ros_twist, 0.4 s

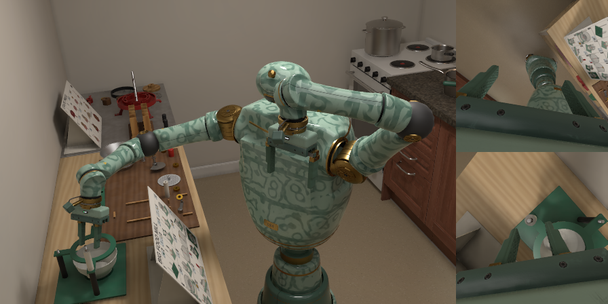R 617 -362 209, 33 13 -94, 38 -92 1, 45. L 356 233 544, 7 0 -100, 0 -100 0, 110. Base. Camera 1199 847 1168, -63 -62 -47, -67 74 -6

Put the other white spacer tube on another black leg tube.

right_twist: {linear: {x: -0.248, y: -0.101, z: 0.073}, angular: {x: 0.01, y: 0.01, z: -0.21}}
right_gripper: {position: 0.045}
left_twist: {linear: {x: 0.000, y: 0.000, z: 0.000}, angular: {x: 0.00, y: 0.00, z: 0.00}}
left_gripper: {position: 0.110}
cmd_vel: {linear: {x: 0.000, y: 0.000}, angular: {z: 0.000}}
